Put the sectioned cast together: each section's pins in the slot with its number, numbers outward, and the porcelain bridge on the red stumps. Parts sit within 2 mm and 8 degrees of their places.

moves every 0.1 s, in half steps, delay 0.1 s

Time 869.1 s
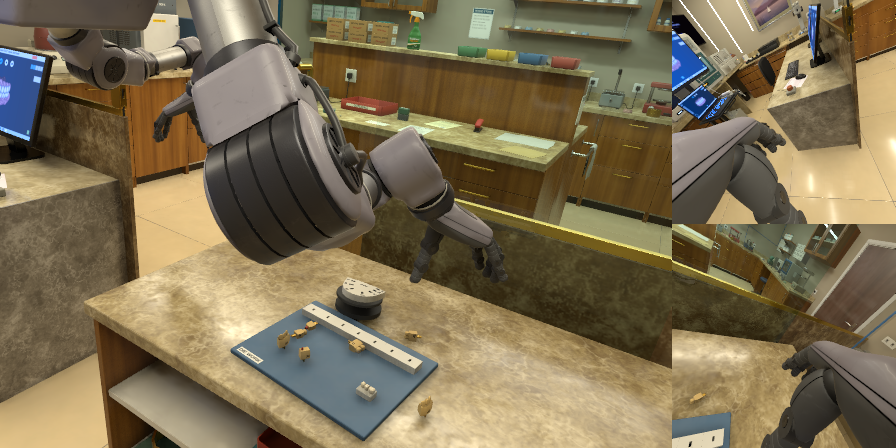C523 R552588420505599510596492527096t515488623i526605624m505606625r484606622l460602603e492529334 L402588593505599511599497489096t515512623i526395624m505394625r484394622l460398603e381533515

hold
Rm500498500
Rm500481499r501490501l500498501
Rm500456485r504458494l505476507
Rm500444462r505437467l511447495
Ri500499500m500458456r504448447l512439467
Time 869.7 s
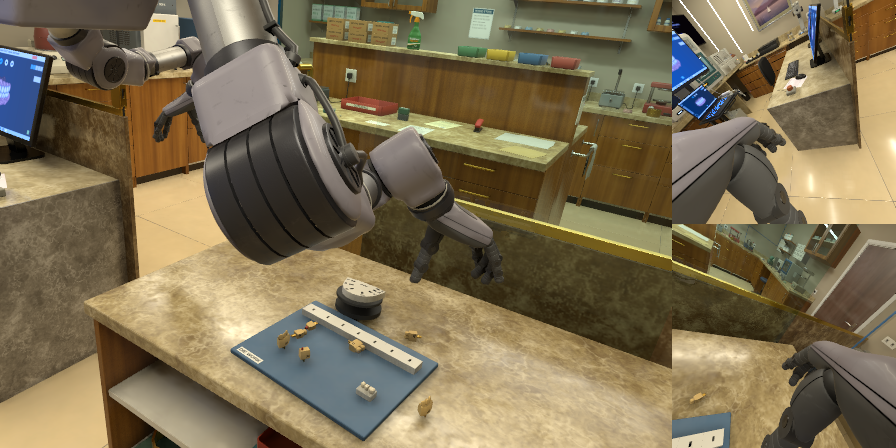C523 R552588420505599510596492527087t515488623i526605624m505574618r486579621l463588609e492529334 L402588593505599511599497489096t515512623i526395624m505394625r484394622l460398603e381533515

Rm500481468r501476456l507460453
Rr500495478l502488465
Ri500501500m500498493r500499493l499501484
Ri500499501m500500495r500500495l500501494
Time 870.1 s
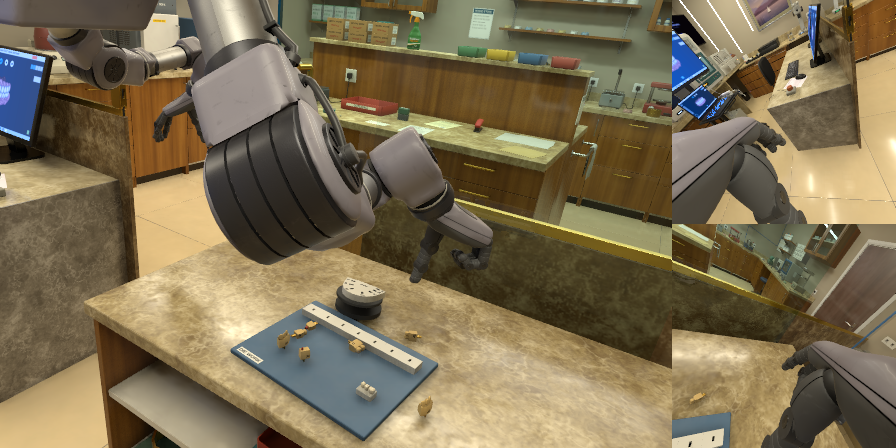C523 R552588420505599510596492527071t515488623i526604625m505544579r489539571l473537564e492529334 L402588593505599511599497489096t515512623i526395624m505394625r484394622l460398603e381533515

R502502499497498500500t500503501i499492501 L502504499502502499500
R502504499496496501500t500507501i499488501l500500498 L503508498504506499500
R505506496488490501500t500510501i499488500 L505520494510510497500
R508510497482484503500t500511501i499489500 L509530488518516497500
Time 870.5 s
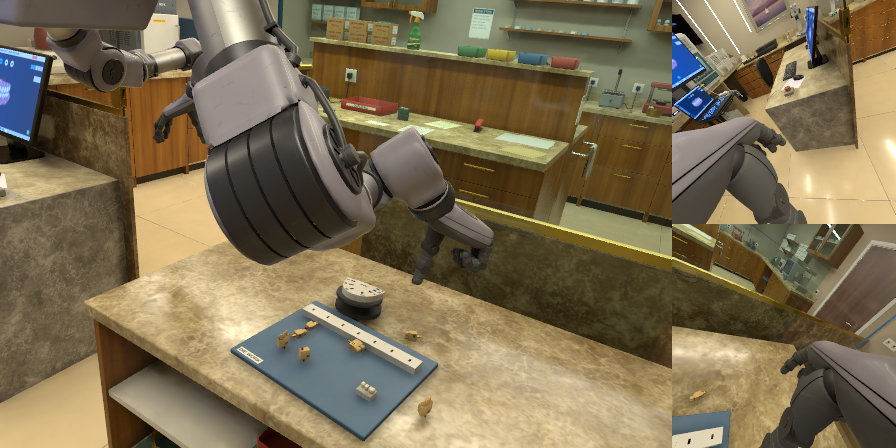C523 R553588420505600508596493529062t515493624i525595626m505544574r489540567l473537560e492529335 L402589593506599513599496486096t515512623i526395624m505394625r484394622l460398603e381534514

R509512495477480503500t500510500i499490500 L513536480522522493500
R509514495475476504500t500511500i500495500 L516536475524526492500
R509516495474474505500t500511500i500495500 L517532469525528491500
R509514495475474507500t500504500i500495500r500500499 L520524464525526491500
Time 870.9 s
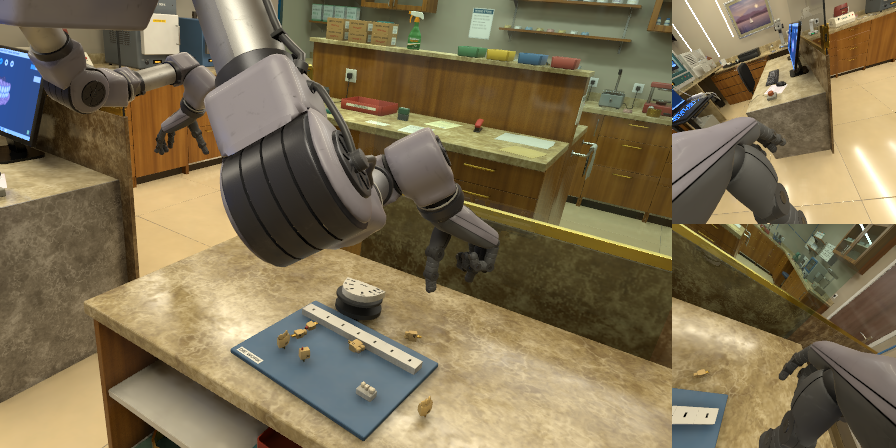C523 R554591418502600492590502544043t515506624i524584626m505544574r489540566l473538560e494531338 L405596590514595527595495470096t515512623i526395624m505394625r484394622l460398603e375543504

R508512497475472507500t501515499i499481498m500500498r500500497l500500498 L522518456524526489500
R506510498476470508500t500501500i500499500m500499500r500500499l500500499 L522510450524526489500
R504510499479470509500t500502500i500499500m500500501r500500501 L521504446524526489500
R503506500479470509500t499496500i501509501m500500501l500500501 L523496442525526486500
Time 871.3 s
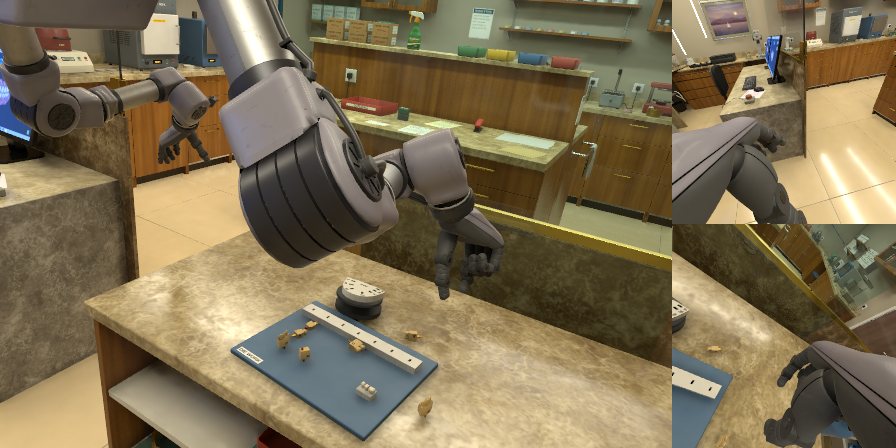C523 R556594417500597475579516560029t516515624i523575625m505543574r489540565l473538558e497534342 L410598581527588539587495452096t515512623i526395624m505394625r484394622l460398603e367552488

R503506500482468509500 L523486437523526485500
R502506503483468511500 L523478432523526485500
R502504503485468509500 L522472427522526486500
R502502506485466509500 L523464425521524484500
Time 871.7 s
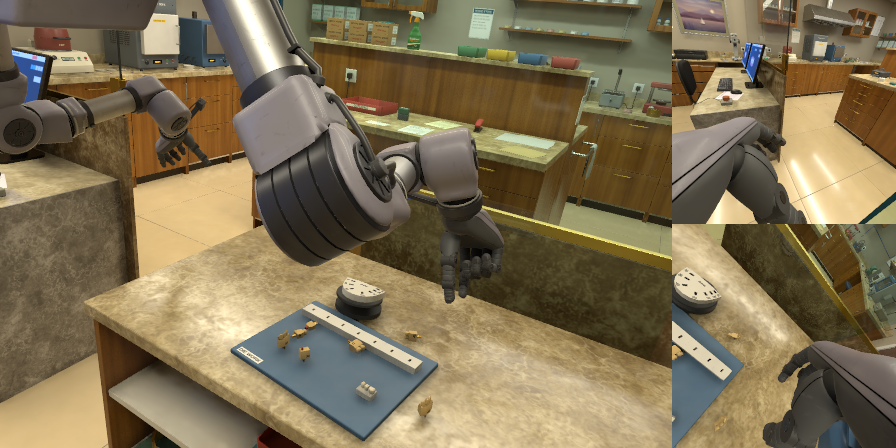C523 R556595417500593462562529573035t515512624i524581626m505544574r489540566l473538559e500535346 L415595568543577546576496436096t515512623i526395624m505394625r484394622l460398603e358557471

R500502507487466510500 L520456421522524483500
R500500507489466511500 L519448420522524483500
R500500507490466510500 L516442419521522481500
R500498510490464510500 L514436419521522481500
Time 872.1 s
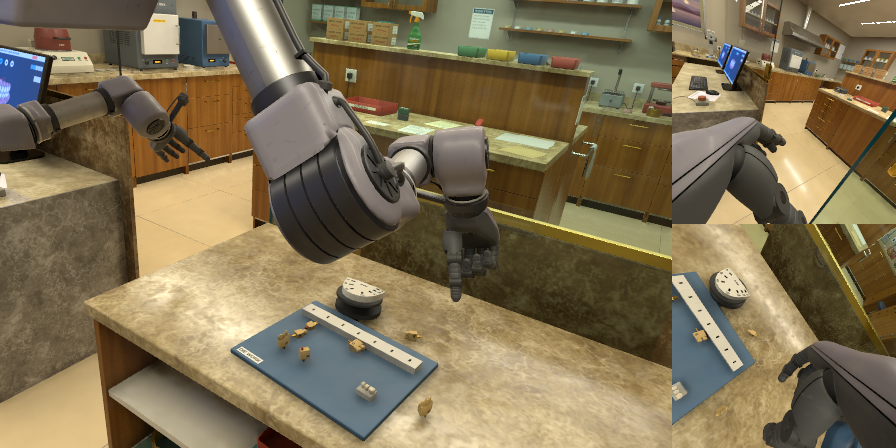C523 R557595418504589455540540582035t515512624i524581626m505544574r489540566l473538559e502537351 L420584551559564549564499423096t515512623i526395624m505394625r484394622l460398603e349557454

R500498510493466510500 L513438425518520484500
R500498513495466509500 L509440433516516485500
R501496512495464509500 L508450448513512487500
R498496514496464511500 L503466465508510491500
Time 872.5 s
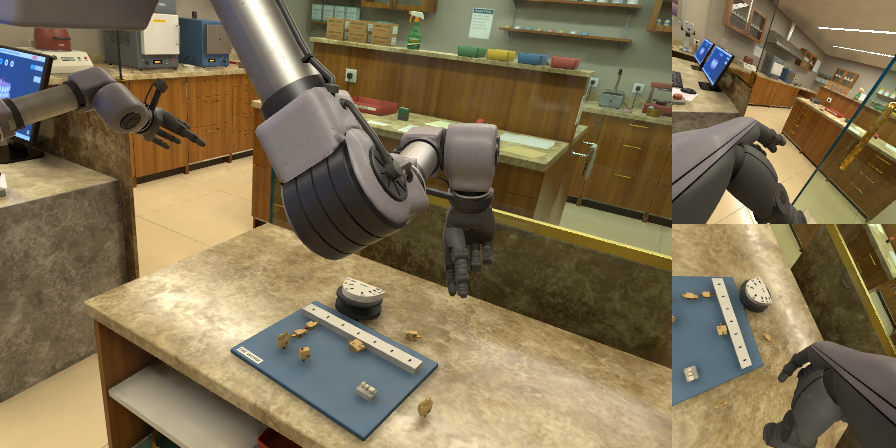C523 R557594420510587452516546587035t515512624i524581626m505544574r489540566l473538559e504538355 L422571536572551548554502416096t515512623i526395624m505394625r484394622l460398603e341553439

R501494514497462510500 L504482482
R499494516499464508500 L501494494502502499500
R500494513499466508500
R500494513500468510500
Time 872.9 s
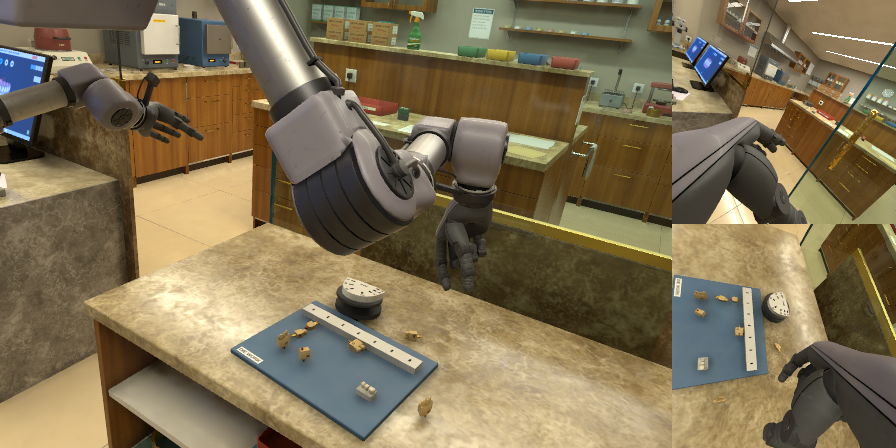C523 R557593423517587454489548587035t515512624i524581626m505544574r489540566l473538559e507538359 L423567533575547546551503414096t515512623i526395624m505394625r484394622l460398603e338551435

R501494512500474507500
R502496509501484504500
R499498506500492503500 L500500500
hold
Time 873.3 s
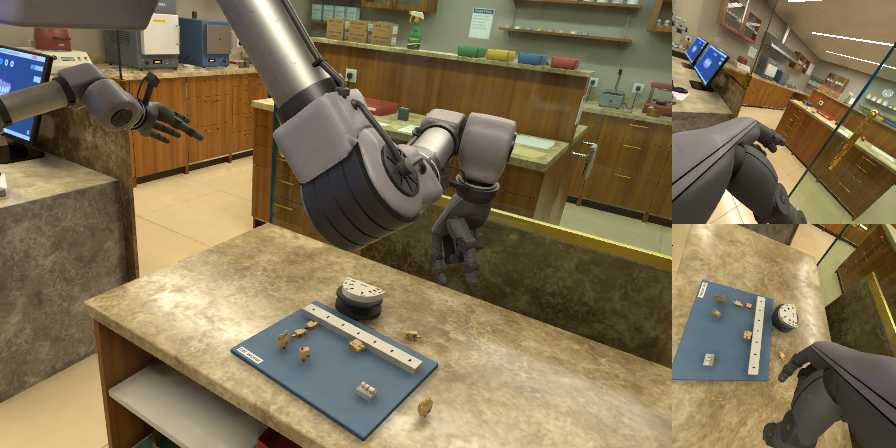C523 R557592425520588457473547584035t515512624i524581626m505544574r489540566l473538559e508539362 L423568533575547546551503414096t515512623i526395624m505394625r484394622l460398603e338551435

hold
R499500498500500500500
hold
B503503500
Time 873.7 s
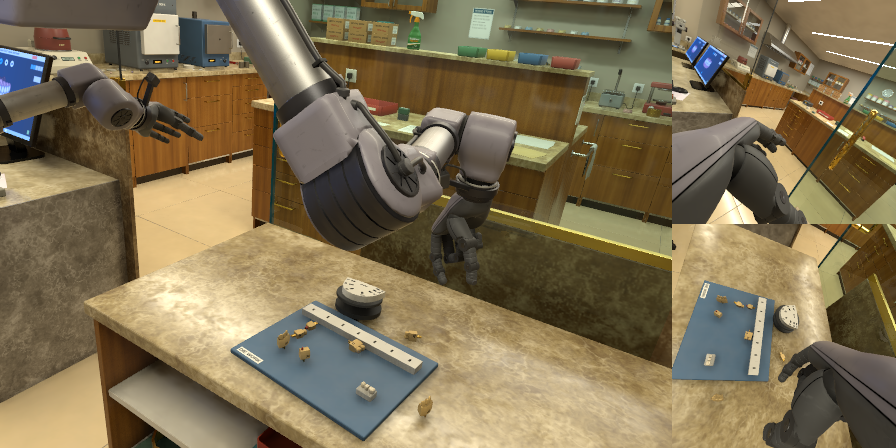C523 R557592425520588457472547584035t515512624i524581626m505544574r489540566l473538559e509539362 L423568533575547546551503414096t515512623i526395624m505394625r484394622l460398603e338551435

B511511500
B523523500
B533533500
B540540500
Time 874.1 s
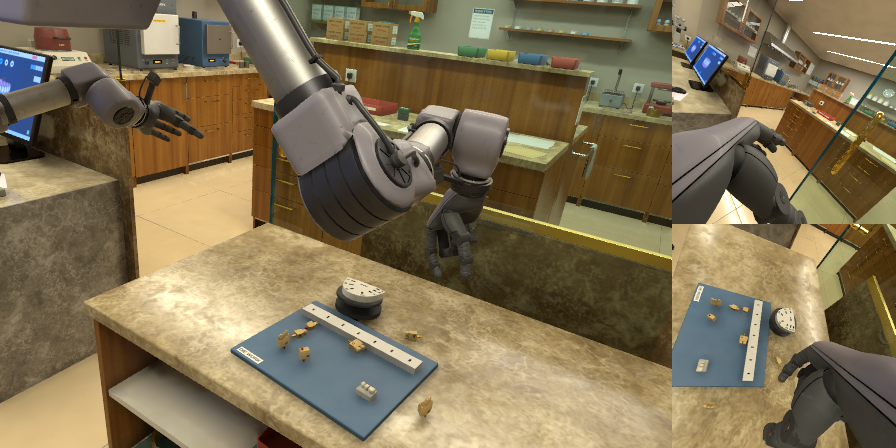C523 R556592433520588457472547584035t515512624i524581626m505544574r489540566l473538559e507539368 L421568541575547546551503414096t515512623i526395624m505394625r484394622l460398603e337551440

B543543500
B542542500
B538538500
B529530500
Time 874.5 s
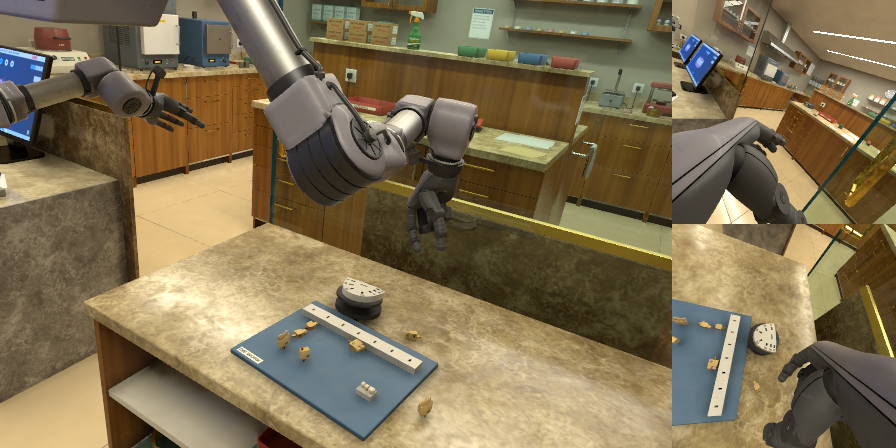C523 R551592457520588457472547584035t515512624i524581626m505544574r489540566l473538559e503539391 L416567565575547547551503414096t515512623i526395624m505394625r484394622l460398603e332551464

R502500496 B519519500
hold
hold
hold
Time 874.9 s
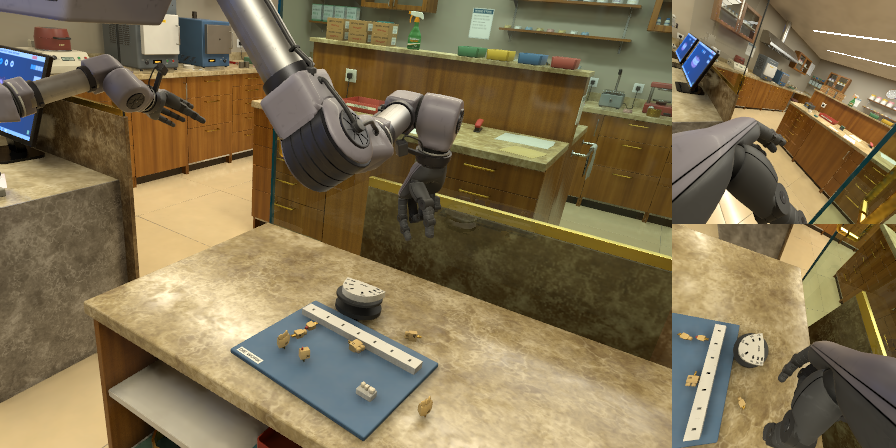C523 R549592467520588457472547584035t515512624i524581626m505544574r489540566l473538559e500539404 L414567575575547546551503414096t515512623i526395624m505394625r484394622l460398603e329551476

hold
hold
hold
R499500498500504503500t500503500i500498500
R497502500498508507500t500506500i499494500
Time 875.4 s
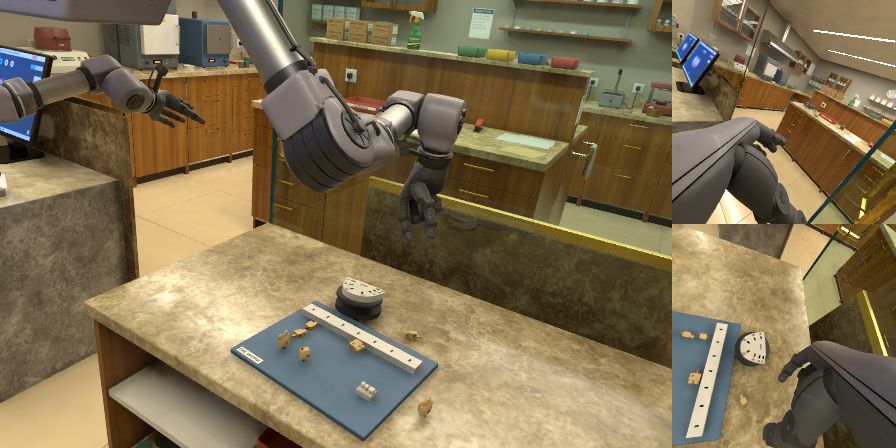C523 R549592466520588457472547584035t515512624i524581626m505544574r489540566l473538559e500539403 L415568574575547546551503414096t515512623i526395624m505394625r484394622l460398603e330551476

R496504498496516511500t500510500i499491500
R494504499494522515500t500511500i499489500
R494504495492528516500t501502500i500496499
R492504496492530519500t501513497i499485496m500500498r500500498l500500499
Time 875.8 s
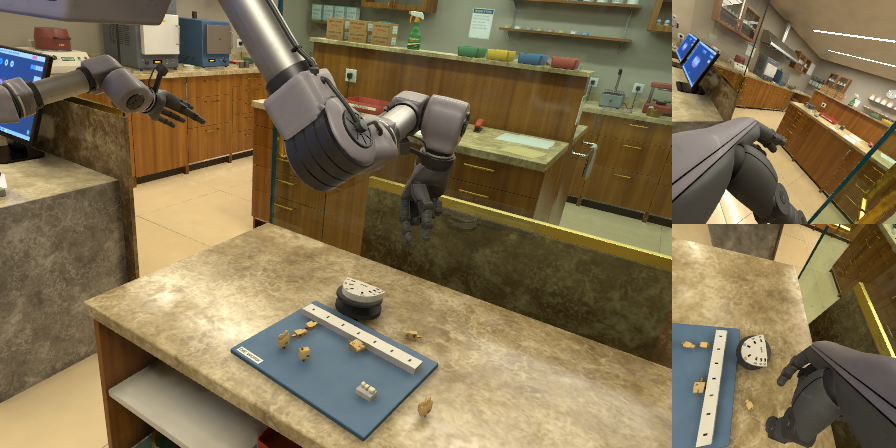C523 R548593465512588454476547585025t515519624i523574626m505544574r489540566l473538559e501539405 L414568574575547546551503414096t515512623i526395624m505394625r484394622l460398603e330551476

R492506496490530520500t500499500i500497500m500499500r500500499l500500501
R493504498490530520500t500502500m500500501r500501500l500500501
R492506496492530519500t500505500i500497500m500500501r500500501l500500499
R491506495492528519500t502522494i499480493m500500497r500500498l500500497
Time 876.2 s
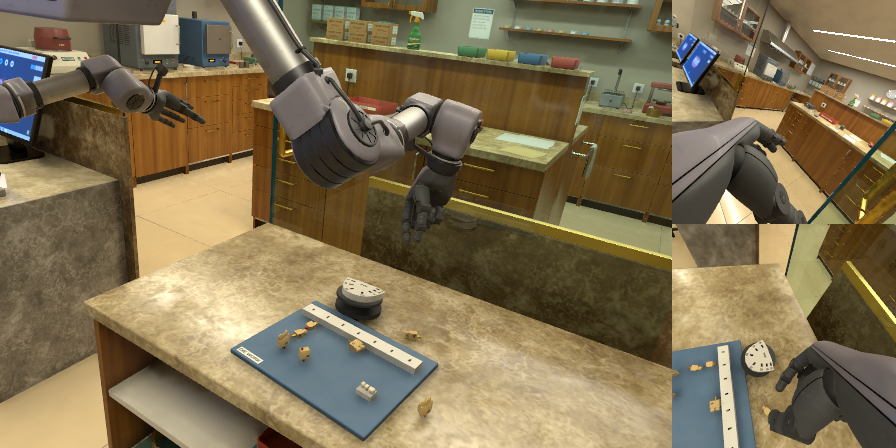C523 R545594465486584448489551585014t515525624i522565625m505543574r489540565l473538560e503539409 L414568574575547546551503414096t515512623i526395624m505394625r484394622l460398603e330551476

R491506495490530520500t500500501i500501500m500501500r500500501l500500499
R492506496490530520500m500500501r500500501l500500501
R494506495492528519500t499488503m500500502
R492508493490530520500
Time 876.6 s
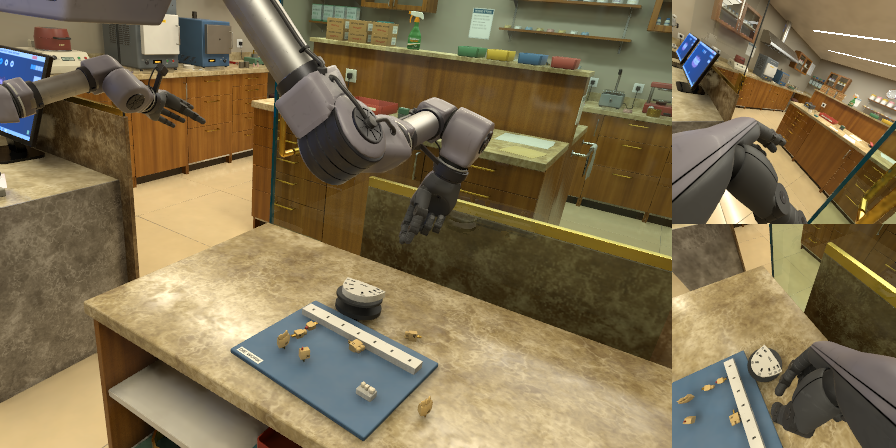C523 R542595464464578448500555583006t516531624i522562624m505544574r489540566l473538558e505538411 L414568574575547546551503414096t515512623i526395624m505394625r484394622l460398603e330551476

R492506496489530519500
R492508496489530519500
R491508495490530520500
R490508493490530520500
